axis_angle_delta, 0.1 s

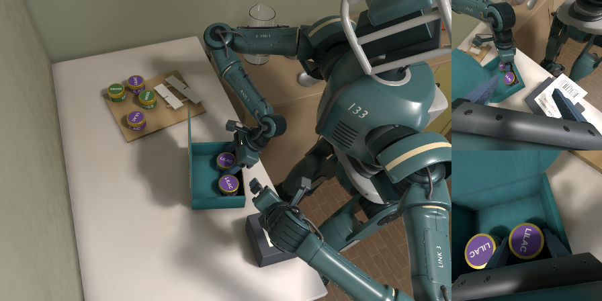R 381 -79 26, 56 -11 -82, -20 -98 0, 66. L 337 146 174, -19 -69 -70, -57 66 -49, 110. Base. Camera 589 530 961, -19 -56 -80, -96 27 4

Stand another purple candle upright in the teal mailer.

right position: 0.0 0.0 0.0; gripper: 7.3
left position: 0.0 0.0 0.0
